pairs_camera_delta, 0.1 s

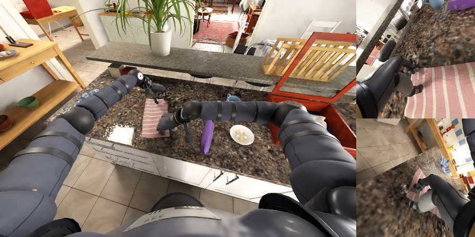R -52 69 612, -1 43 90, -100 3 -2, 25, tips 15 27 124, 24 67 125, 7 67 125, -10 40 66, -21 39 60. L -106 -113 752, 1 61 79, -85 41 -32, 40, tips 15 -19 124, 24 -74 126, 7 -74 125, -10 -40 66, -21 -39 60. Base. Head -6 52. Camera 547, 0 -62 -78

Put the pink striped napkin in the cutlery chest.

R: position x=+0 y=-1 z=-1 grip=+4 thumb thumb_x=+0 thumb_y=-4 thumb_z=+0 index index_x=+0 index_y=+4 index_z=+0 middle middle_x=+0 middle_y=+4 middle_z=+0 ring ring_x=+0 ring_y=+0 ring_z=+0 little little_x=+0 little_y=+0 little_z=+0 | L: position x=+0 y=-1 z=-1 grip=+1 thumb thumb_x=+0 thumb_y=+1 thumb_z=+0 index index_x=+0 index_y=+0 index_z=+0 middle middle_x=+0 middle_y=-1 middle_z=+0 ring ring_x=+0 ring_y=+0 ring_z=-1 little little_x=+0 little_y=+0 little_z=+0 | base forward=+0 left=+0 turn_left=+0.0
